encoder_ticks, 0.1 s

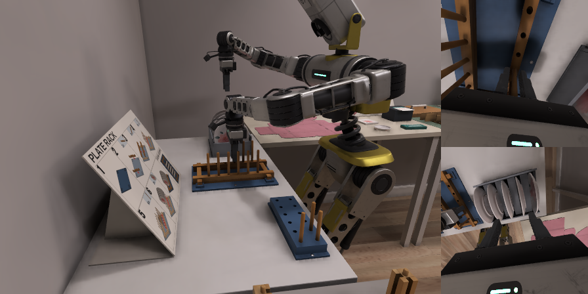R joints 110 70 -87 109 -76 108 46, 381 -330 282, 0 0 -100, -9 -100 0, 58. L joints 79 5 -94 84 -100 84 75, 413 -48 56, 0 0 -100, -8 -100 0, 21. Torso joints 401. Base. Camera 626 855 447, -16 -92 -35, -98 19 -3
3296,2845,1062,3287,1182,3278,2575,58,2950,2108,978,3007,905,3005,2903,21,401,0,0,2048

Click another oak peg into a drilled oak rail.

3295,2845,1061,3287,1182,3277,2575,58,2971,2112,995,3020,923,3025,2908,21,401,0,0,2048
